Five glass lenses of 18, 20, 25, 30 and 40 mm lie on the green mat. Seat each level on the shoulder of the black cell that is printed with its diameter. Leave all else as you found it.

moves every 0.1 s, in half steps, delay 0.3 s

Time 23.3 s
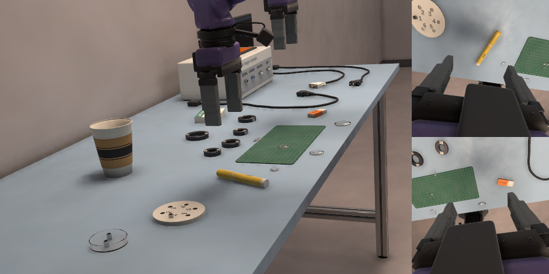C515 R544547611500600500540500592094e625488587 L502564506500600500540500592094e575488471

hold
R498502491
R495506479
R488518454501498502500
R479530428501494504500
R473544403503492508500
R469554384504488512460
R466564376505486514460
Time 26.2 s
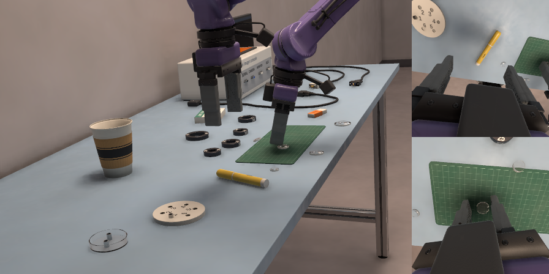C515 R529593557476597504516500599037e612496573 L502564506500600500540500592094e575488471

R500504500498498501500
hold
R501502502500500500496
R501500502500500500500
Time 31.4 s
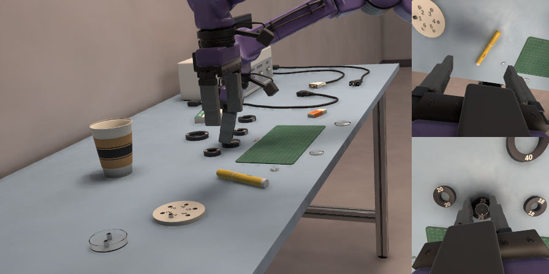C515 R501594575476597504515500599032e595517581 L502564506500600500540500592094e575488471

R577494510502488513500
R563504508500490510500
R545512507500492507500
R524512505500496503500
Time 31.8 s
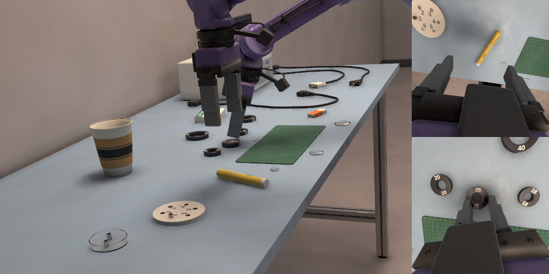C515 R509590576470595503511500599032e604504583 L502564506500600500540500592094e575488471

R511510502
hold
hold
hold
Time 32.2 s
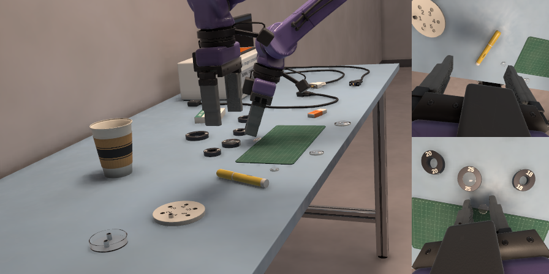C515 R516592577466594502507500600032e608500585 L502564506500600500540500592094e575488471

R500498500500502497500
R500496500500504493500
R500494500499508486500
R498494501498512477500
R500498503496516471500
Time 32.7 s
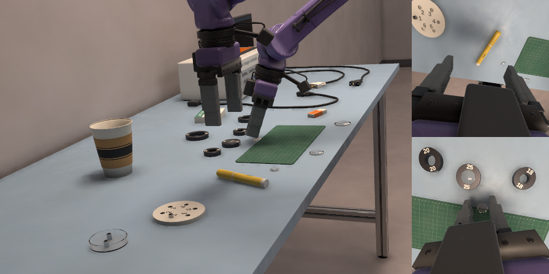C515 R517592577467594502507500600032e608500584 L502564506500600500540500592094e575488471

R500502503496518468500
R500506503495516469500
R500508503496516471500
R501508502495512476500
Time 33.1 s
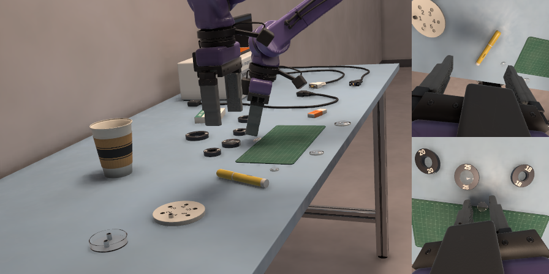C515 R517591577478598503514500599032e604505584 L502564506500600500540500592094e575488471

R501508502495510484500
R500508500
R500506500499502496500
hold
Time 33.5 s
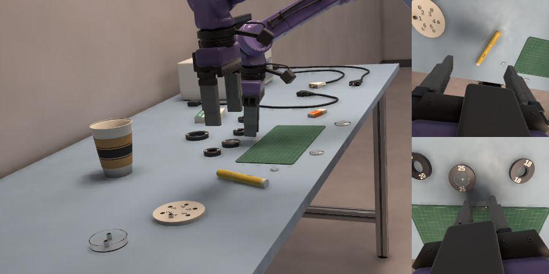C515 R517593578494600501522500598032e599512583 L502564506500600500540500592094e575488471

hold
hold
R500502500499500496500
R500504500497500492500
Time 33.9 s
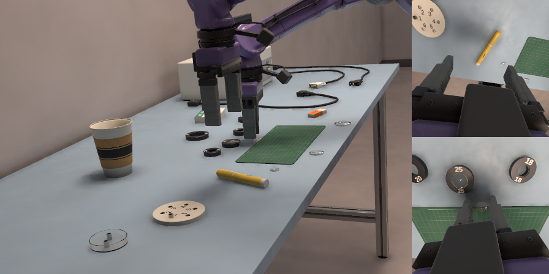C515 R517594578497600501524500597032e598513583 L502564506500600500540500592094e575488471

R500510500
R498512501499500496500
R500512500
R500508500
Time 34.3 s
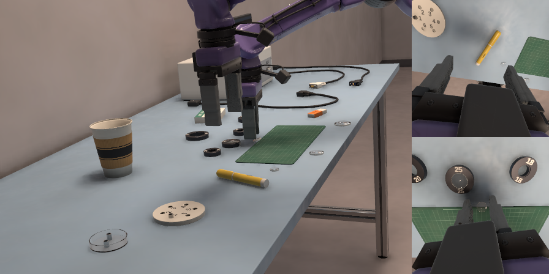C515 R517594577500600500524500597032e597515584 L502564506500600500540500592094e575488471

hold
hold
hold
R500502500500500500496
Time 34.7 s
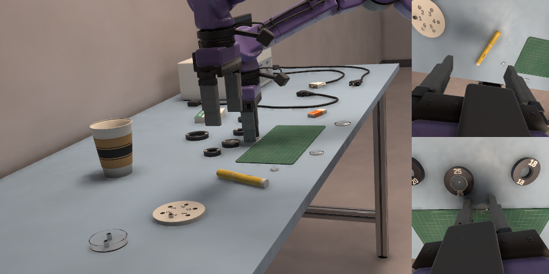C515 R516596577501600500524500597032e596516583 L502564506500600500540500592094e575488471

hold
R500500500500500500496
hold
R500500500500500500476
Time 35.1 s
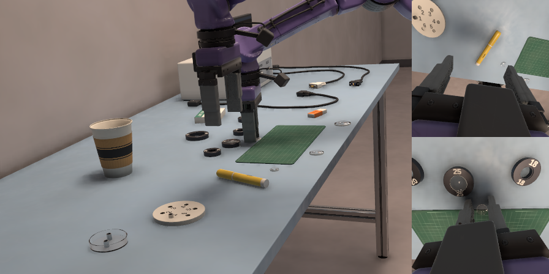C515 R516596577501600500524500597028e596516583 L502564506500600500540500592094e575488471

hold
hold
hold
R496488498
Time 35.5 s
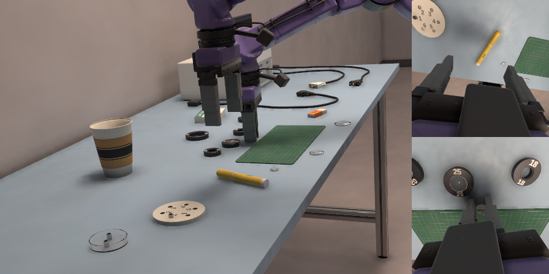C515 R516596577501600500524500597019e596516583 L502564506500600500540500592094e575488471

R490474493501500504500
R466462478502498513500
R443456460505494524500
R415462441508492534500
R399474430508490538500e481534457
R396494430508490541500e474548465
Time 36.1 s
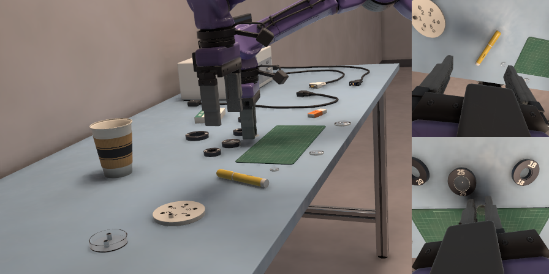C515 R514592576497600500523500597019e596516581 L502564506500600500540500592094e575488471

R405510436506490538500e474554475
R427520452504492529500e481548481
R452524468503496520500e486538491
R474520482501498512500e493524498
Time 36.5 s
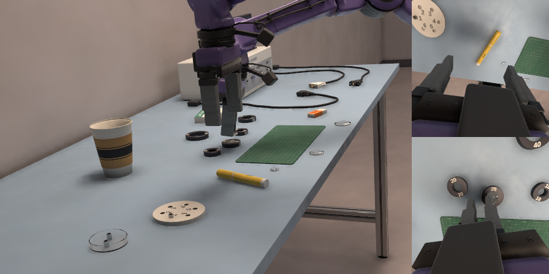C515 R499589566478597505518500598019e592523575 L502564506500600500540500592094e575488471

R490516493e497512502
R496508498e500506503
Re501502502
hold
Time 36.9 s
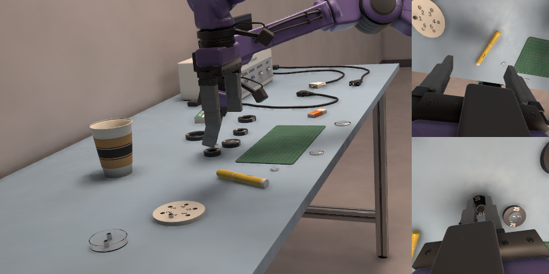C515 R491592560467594505516500599019e590528574 L502564506500600500540500592094e575488471

hold
R498500501
R496500501
R496502501
R497504500
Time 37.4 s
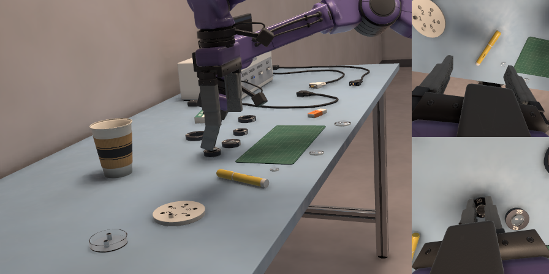C515 R490593560467594505515500599019e590528574 L502564506500600500540500592094e575488471

R498504501
hold
hold
hold
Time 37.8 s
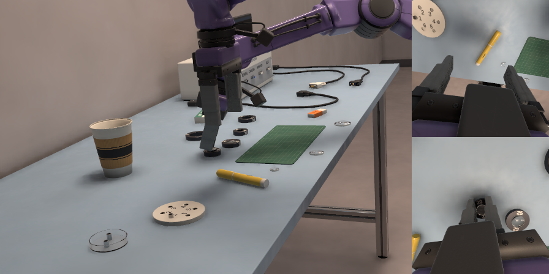C515 R490593560467594505515500599019e590529573 L502564506500600500540500592094e575488471

R500502500500500500510
R500502500500500500508
hold
hold
